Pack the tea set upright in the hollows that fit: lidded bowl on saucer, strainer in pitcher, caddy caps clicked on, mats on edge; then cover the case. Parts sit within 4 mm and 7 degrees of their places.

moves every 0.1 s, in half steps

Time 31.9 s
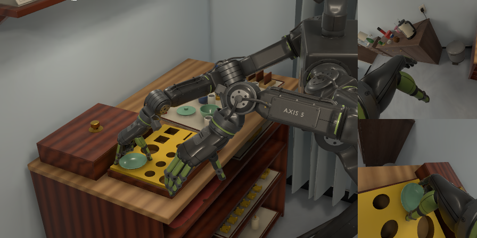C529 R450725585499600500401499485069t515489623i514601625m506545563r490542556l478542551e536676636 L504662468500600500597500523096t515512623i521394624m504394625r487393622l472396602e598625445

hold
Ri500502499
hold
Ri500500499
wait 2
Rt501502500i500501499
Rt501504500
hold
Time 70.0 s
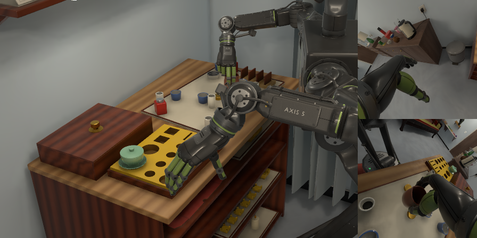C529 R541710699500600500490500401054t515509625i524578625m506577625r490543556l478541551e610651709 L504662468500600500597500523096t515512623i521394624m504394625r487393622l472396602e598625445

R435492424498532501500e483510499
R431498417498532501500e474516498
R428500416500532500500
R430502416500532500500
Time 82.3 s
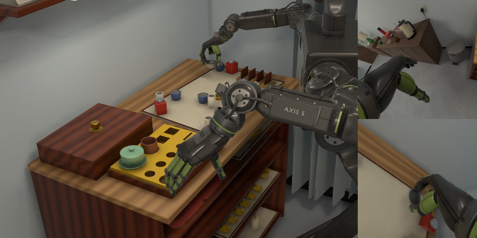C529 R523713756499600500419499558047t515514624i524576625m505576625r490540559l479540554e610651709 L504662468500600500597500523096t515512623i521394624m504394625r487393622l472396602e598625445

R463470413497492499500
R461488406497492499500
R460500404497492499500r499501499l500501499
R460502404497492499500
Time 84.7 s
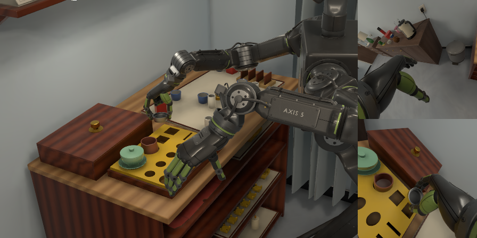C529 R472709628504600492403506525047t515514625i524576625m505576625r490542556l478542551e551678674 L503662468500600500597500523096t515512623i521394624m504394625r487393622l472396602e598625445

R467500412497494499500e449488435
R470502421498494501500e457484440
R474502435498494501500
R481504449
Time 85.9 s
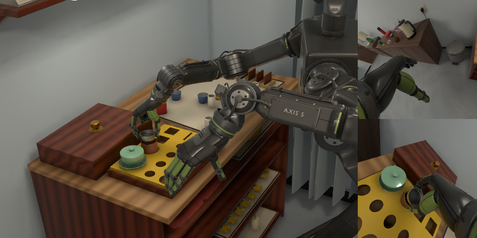C529 R463712605506599491402507519047t515514625i524577625m506576625r490542556l478542551e541677656 L504662468500600500597500523096t515512623i521394624m504394625r487393622l472396602e598625445

hold
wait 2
R503500503
hold
hold
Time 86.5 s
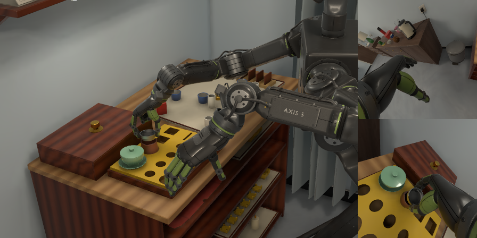C529 R463712605506599491402507519048t515514625i523577626m507576625r490542556l478542551e541677656 L504662468500600500597500523096t515512623i521394624m504394625r487393622l472396602e598625445

hold
R503504501499500496500
R503508501498500492500
R503508501
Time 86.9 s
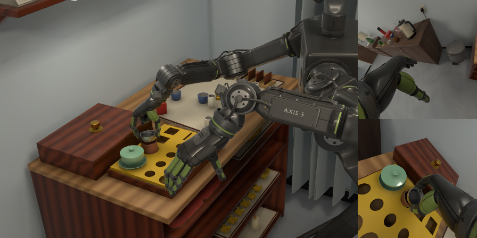C529 R463713605509599490402511519048t515514625i523577626m507576625r490542556l478542551e541677656 L504662468500600500597500523096t515512623i521394624m504394625r487393622l472396602e598625445

R503508503
R501508504
R499506504
R501508504501500502500
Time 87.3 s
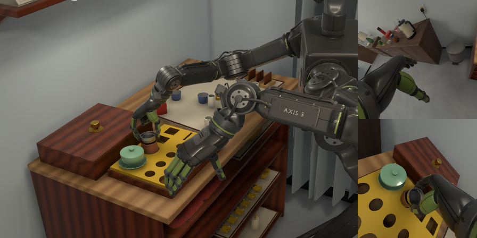C529 R463714606509599490402511519048t515514625i523577626m507576625r490542556l478542551e541677656 L504662468500600500597500523096t515512623i521394624m504394625r487393622l472396602e598625445

R503510501505500503500
R505514496513500506500
R506514494516500511500
R505510496511500509500
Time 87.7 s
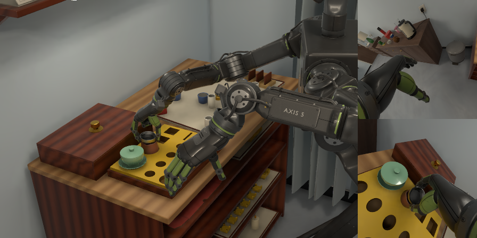C529 R463716605503600499402503520044t515516624i523575625m507575625r490542556l478542551e541678655 L504662468500600500597500523096t515512623i521394624m504394625r487393622l472396602e598625445

hold
hold
Rt501530492
hold
hold
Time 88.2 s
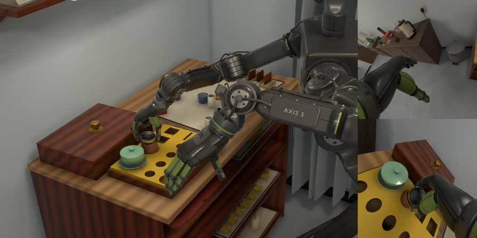C529 R463716605502600499402502520044t515516624i523575625m507575625r490542556l478542551e541678655 L504662468500600500597500523096t515512623i521394624m504394625r487393622l472396602e598625445

Rt501516498i499492499m500493499
Rt501500500i500500501m500499500
Rt500498500i500502500m500502500
Rt500497500i500504500m500504500
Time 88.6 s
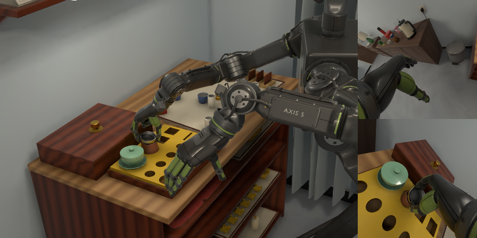C529 R463716605502600499402502520048t515514624i523576626m507576625r490542556l478542551e541678655 L504662468500600500597500523096t515512623i521394624m504394625r487393622l472396602e598625445

Rt500491499i500510499m500511500r500499502l500499501
Rt500490499i500512499m500512500r500497503l501497503
Rt500494500i500507500m500507500r500499506l500499503
Rt500499500i500502500m500501500r500499504l500500504
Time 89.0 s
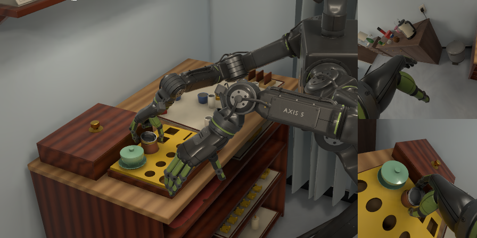C529 R464717605503600499402503520067t515505624i523587625m507588625r490540559l478540553e541679655 L503662468500600500597500523096t515512623i521394624m504394625r487393622l472396602e598625445

R503490501i500499500l501499505
R503472501t500502500r500500502l500500503
R506456513t500505500i500498500m500499500r500500504l501499503
R517448532t501515500i500494500m499494500r500500502l501500501
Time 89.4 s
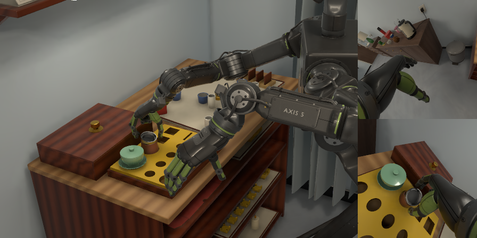C529 R464711606502600499402502520065t515507624i523587625m507587625r490540564l478540558e541677656 L503662468500600500597500523096t515512623i521394624m504394625r487393622l472396602e598625445

R529458556501502502500t500506500i500497500m500497500r500500502l501499501
R539480580t501515499i500491500m500491499r500501499l500500499e532492572
R547498592500502500500t500495500i501500500m500500501r500500501l500500501e545496580
R550504595i500502500e553498577
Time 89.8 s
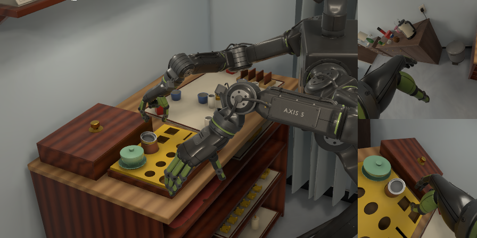C529 R472706622501600500402501521045t516519624i524580625m506580625r490540565l479539559e548676671 L504662468500600500597500523096t515512623i521394624m504394625r487393622l472396602e598625445

R550502593500502500500e558496576
R548502594500504500500i500501500e562492572
R548502594m500500499
R550502595500502500500
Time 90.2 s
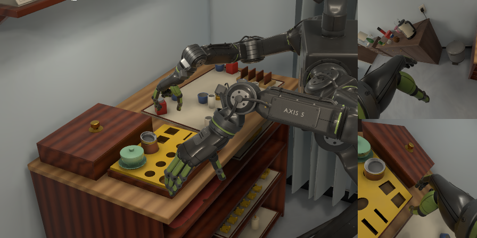C529 R482706642501600500403501523057t515511624i524583625m506583626r490540566l479539560e562675687 L504662468500600500597500523096t515512623i521394624m504394625r487393622l472396602e598625445

R550502595
R548502594500502500500
R548502594500504500500
R548502596
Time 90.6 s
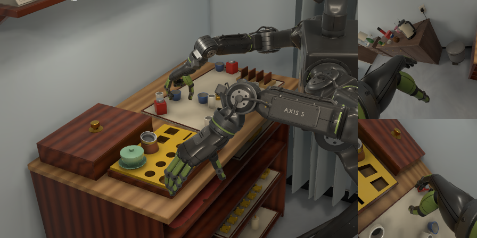C529 R491706661500600500403500525057t515511624i524583625m506583625r490540566l479539560e580670699 L504662468500600500597500523096t515512623i521394624m504394625r487393622l472396602e598625445

R550502595501502502500e583452542
R550502593e581446536
R549502593500502500500e579446529
R548502594500504500500e575444522
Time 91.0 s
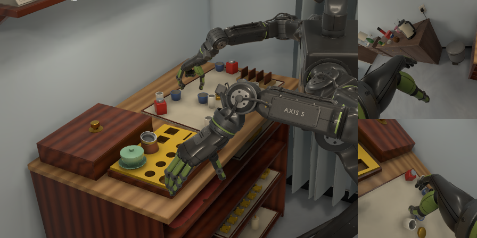C529 R504706684500600500403500526057t515511624i524583625m506583625r490540566l479539560e598660707 L504662468500600500597500523096t515512623i521394624m504394625r487393622l472396602e598625445

R544510589
R541524579501502502500
R532538559
R518550536
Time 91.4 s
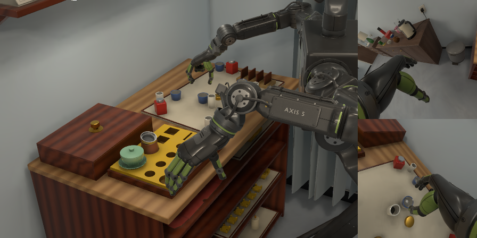C529 R512710701499600500404499528057t515511624i524583625m506583625r490540566l479539560e610650709 L504662468500600500597500523096t515512623i521394624m504394625r487393622l472396602e598625445

R508548516
R504538505
R501524502
R500512500
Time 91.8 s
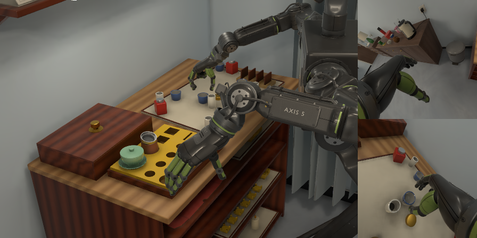C529 R513718703499600500404499528057t515511624i524583625m506583625r490540566l479539560e610652709 L504662468500600500597500523096t515512623i521394624m504394625r487393622l472396602e598625445

hold
hold
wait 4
R499502498
hold
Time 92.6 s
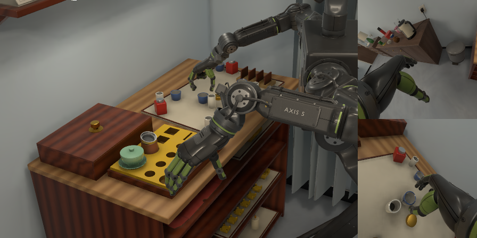C529 R513719703499600500404499528057t515511624i524583625m506583625r490540566l479539560e610652709 L504662468500600500597500523096t515512623i521394624m504394625r487393622l472396602e598625445

hold
hold
R497514499
R497528497500502500500
R499536496
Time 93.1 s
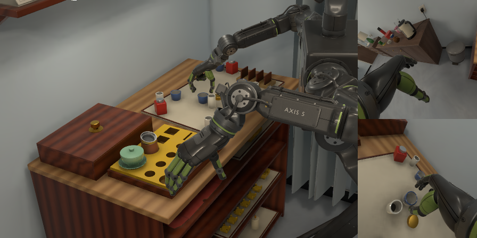C529 R513721703499600500404499529057t515511624i524583625m506583625r490540566l479539560e609654709 L504662468500600500597500523096t515512623i521394624m504394625r487393622l472396602e598625445

R499534498t500506500i500495500m500495500
R500528500
R500522500i500495500m500495500
R500512500t500504500i500495500m500495500
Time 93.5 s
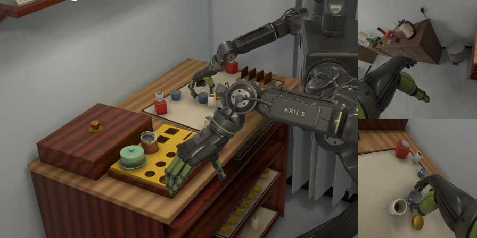C529 R512727703499600500404499529047t515516624i524578625m506578625r490540566l479539560e608657708 L504662468500600500597500523096t515512623i521394624m504394625r487393622l472396602e598625445

Rt500504500i500495500m500495500
Rt500504500i500495500m500496500
Rt500504500i500495500m500496500
Rt500499500i499500500m500496500
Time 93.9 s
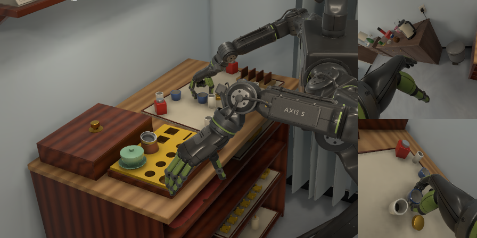C529 R512728703499600500404499529040t515518624i524573626m506572625r490540566l479539560e607657708 L504662468500600500597500523096t515512623i521394624m504394625r487393622l472396602e598625445

Rt500501500i500499500m501500500
Rt500507499i500497499m500499499r500500499l500500499
Rt501512498i500494499m500497499r500500497l500500497
R500498500t501510499l501500497
